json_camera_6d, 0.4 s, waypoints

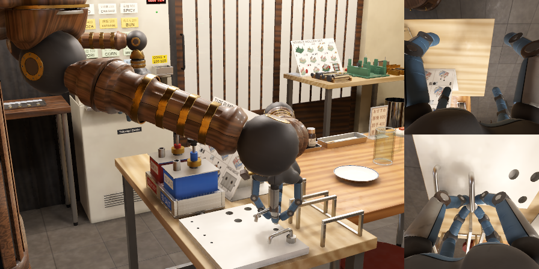R 207 224 1295, 2 96 29, 25 -29 92, 19, tips 0 -19 177, 20 0 177, 0 20 177, -19 0 177. L -246 -94 1872, 3 96 28, -93 -7 35, 176, tips 0 98 179, 97 0 179, 0 -98 179, -98 0 179. Base. Camera 639, -2 -96 -29
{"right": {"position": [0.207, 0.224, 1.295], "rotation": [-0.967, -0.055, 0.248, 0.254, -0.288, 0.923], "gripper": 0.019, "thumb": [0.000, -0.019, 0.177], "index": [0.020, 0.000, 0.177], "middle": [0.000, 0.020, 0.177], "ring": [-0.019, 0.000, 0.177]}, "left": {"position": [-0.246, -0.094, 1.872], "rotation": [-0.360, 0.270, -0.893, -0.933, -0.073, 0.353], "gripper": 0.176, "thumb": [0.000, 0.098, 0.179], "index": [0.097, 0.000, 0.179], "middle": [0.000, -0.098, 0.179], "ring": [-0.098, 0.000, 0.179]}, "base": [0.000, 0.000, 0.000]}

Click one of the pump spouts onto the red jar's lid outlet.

{"right": {"position": [0.143, 0.083, 1.313], "rotation": [-0.959, -0.105, 0.263, 0.283, -0.334, 0.899], "gripper": 0.004, "thumb": [0.000, -0.006, 0.170], "index": [0.001, 0.000, 0.166], "middle": [0.002, 0.001, 0.166], "ring": [-0.001, 0.000, 0.166]}, "left": {"position": [-0.247, -0.094, 1.872], "rotation": [-0.359, 0.270, -0.893, -0.933, -0.072, 0.354], "gripper": 0.176, "thumb": [0.000, 0.098, 0.179], "index": [0.098, 0.000, 0.179], "middle": [0.001, -0.098, 0.179], "ring": [-0.098, 0.001, 0.179]}, "base": [0.000, 0.000, 0.000]}
